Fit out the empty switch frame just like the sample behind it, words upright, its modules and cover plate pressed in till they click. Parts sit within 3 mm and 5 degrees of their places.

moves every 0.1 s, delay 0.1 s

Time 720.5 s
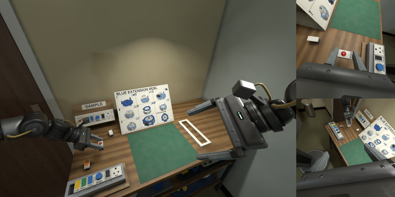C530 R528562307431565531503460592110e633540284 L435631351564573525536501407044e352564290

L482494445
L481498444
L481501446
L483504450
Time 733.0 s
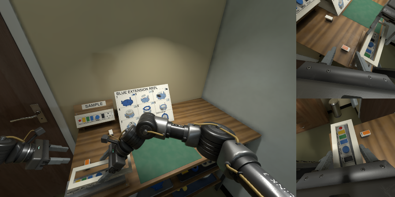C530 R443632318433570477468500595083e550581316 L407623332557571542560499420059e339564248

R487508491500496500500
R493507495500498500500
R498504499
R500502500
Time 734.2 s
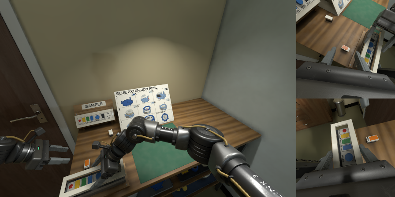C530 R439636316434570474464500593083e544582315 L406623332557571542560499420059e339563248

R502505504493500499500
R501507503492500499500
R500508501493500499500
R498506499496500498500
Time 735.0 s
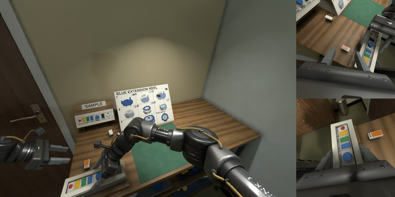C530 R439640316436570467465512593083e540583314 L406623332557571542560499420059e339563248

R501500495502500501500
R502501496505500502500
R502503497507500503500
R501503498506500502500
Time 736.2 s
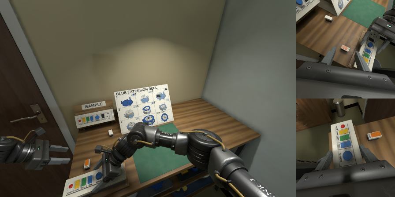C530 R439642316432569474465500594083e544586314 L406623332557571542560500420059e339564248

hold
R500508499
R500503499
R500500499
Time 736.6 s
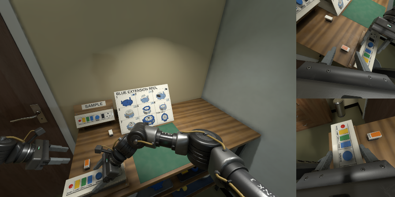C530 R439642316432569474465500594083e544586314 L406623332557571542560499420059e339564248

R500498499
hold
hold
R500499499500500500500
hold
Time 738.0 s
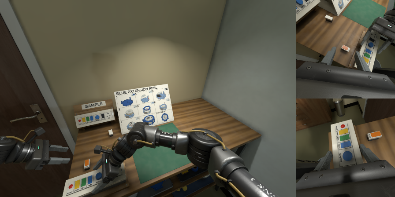C530 R439642316433570475465500594099e544586314 L406623332557571542560499420059e339564248

R501500500
hold
hold
hold
R500489500501500500500
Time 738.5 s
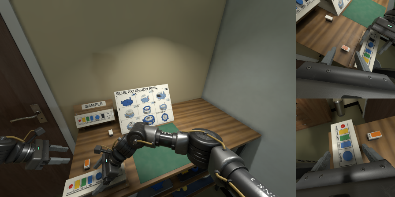C530 R439642316433570475465500594099e544586314 L406623332557571542560499420059e339563248

R501477500
R506465501
R513458504500500500511
R527456510
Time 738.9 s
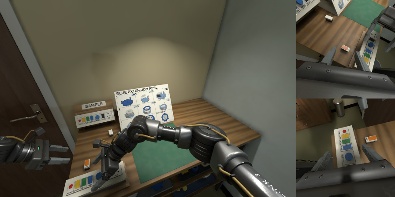C530 R441631316433570475465499594099e546581315 L407623332557571542560499420059e339564248

R538459514
R543470516
R542481515
R534490512
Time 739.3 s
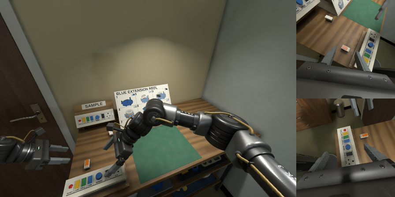C530 R458615323433570476465499594110e563569318 L406623332557571542560499420059e339564248

R523495508
R511498504
hold
hold
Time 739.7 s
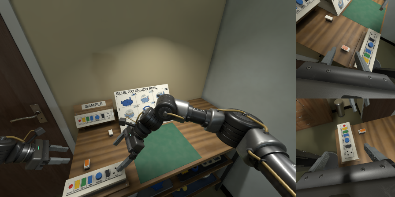C530 R465614325433570475465499594110e569568318 L406623332557571542560499420059e339563248

hold
R501500500
hold
hold
hold
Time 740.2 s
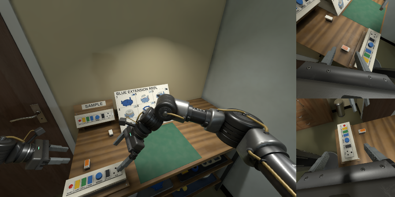C530 R465614325433570475465499594110e569568318 L406623332557571542560499420059e339563248

hold
hold
hold
hold
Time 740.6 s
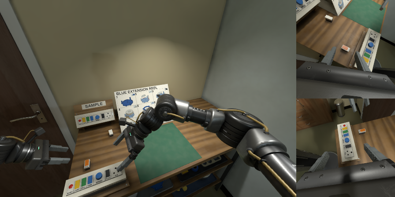C530 R465614325433570475465499594110e569568318 L407623332557571542560499420059e339563248

R500500500
hold
hold
hold
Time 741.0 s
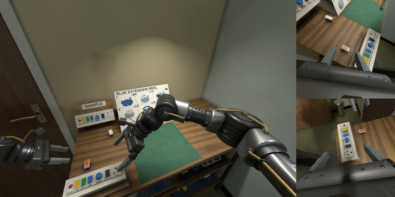C530 R465614325433570475465499594110e569568318 L406623332557571542560499420059e339563248

done
